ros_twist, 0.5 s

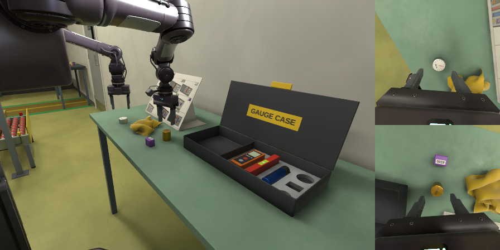R 520 11 916, 1 0 -100, -15 99 0, 64. L 482 361 917, 0 0 -100, 81 -59 0, 71. Base. Camera -37 -673 1229, 67 66 -36, 70 -71 1

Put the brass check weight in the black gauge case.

right_twist: {linear: {x: -0.003, y: -0.005, z: -0.115}, angular: {x: 0.00, y: 0.01, z: 0.00}}
right_gripper: {position: 0.024}
left_twist: {linear: {x: 0.000, y: 0.000, z: 0.000}, angular: {x: 0.00, y: 0.00, z: 0.00}}
left_gripper: {position: 0.071}
cmd_vel: {linear: {x: 0.000, y: 0.000}, angular: {z: 0.000}}
